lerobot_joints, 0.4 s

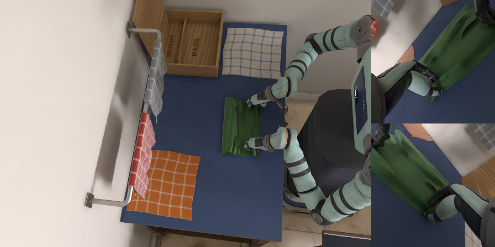R joints 27 30 -47 123 39 -111 97, 405 -99 12, 0 0 -100, 100 0 0, 16, tips 13 25 104, 18 54 105, 3 53 105. L joints 23 22 -43 121 34 -113 89, 405 81 13, 0 -1 -100, -100 1 0, 15, tips 12 -25 105, 18 -53 105, 4 -52 105. Torso joints 236. Base. Camera 506 538 1364, 13 -37 -92, -99 -12 -9
{"right_j1.pos": 27.1, "right_j2.pos": 30.3, "right_j3.pos": -47.1, "right_j4.pos": 122.7, "right_j5.pos": 39.4, "right_j6.pos": -111.5, "right_j7.pos": 96.5, "right_grip.pos": 20, "right_thumb_x.pos": 12.8, "right_thumb_y.pos": 24.7, "right_thumb_z.pos": 104.2, "right_index_x.pos": 18.0, "right_index_y.pos": 54.2, "right_index_z.pos": 105.0, "right_middle_x.pos": 3.3, "right_middle_y.pos": 53.3, "right_middle_z.pos": 104.9, "left_j1.pos": 22.8, "left_j2.pos": 21.7, "left_j3.pos": -42.7, "left_j4.pos": 120.9, "left_j5.pos": 33.9, "left_j6.pos": -112.7, "left_j7.pos": 89.2, "left_grip.pos": 19, "left_thumb_x.pos": 12.5, "left_thumb_y.pos": -24.8, "left_thumb_z.pos": 104.9, "left_index_x.pos": 17.6, "left_index_y.pos": -52.6, "left_index_z.pos": 105.4, "left_middle_x.pos": 3.8, "left_middle_y.pos": -52.3, "left_middle_z.pos": 105.3, "t1.pos": 235.6, "forward.pos": 0.0, "left.pos": 0.0, "turn_left.pos": 0.0}

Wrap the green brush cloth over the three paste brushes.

{"right_j1.pos": 27.3, "right_j2.pos": 30.3, "right_j3.pos": -47.1, "right_j4.pos": 122.3, "right_j5.pos": 39.5, "right_j6.pos": -111.1, "right_j7.pos": 96.3, "right_grip.pos": 7, "right_thumb_x.pos": 12.8, "right_thumb_y.pos": 29.3, "right_thumb_z.pos": 104.2, "right_index_x.pos": 18.0, "right_index_y.pos": 49.0, "right_index_z.pos": 104.9, "right_middle_x.pos": 3.3, "right_middle_y.pos": 47.0, "right_middle_z.pos": 104.9, "left_j1.pos": 23.1, "left_j2.pos": 21.8, "left_j3.pos": -42.6, "left_j4.pos": 120.3, "left_j5.pos": 33.9, "left_j6.pos": -112.0, "left_j7.pos": 89.0, "left_grip.pos": 0, "left_thumb_x.pos": 12.5, "left_thumb_y.pos": -33.6, "left_thumb_z.pos": 105.0, "left_index_x.pos": 17.6, "left_index_y.pos": -43.7, "left_index_z.pos": 105.5, "left_middle_x.pos": 3.8, "left_middle_y.pos": -44.3, "left_middle_z.pos": 105.4, "t1.pos": 235.3, "forward.pos": 0.0, "left.pos": 0.0, "turn_left.pos": 0.0}
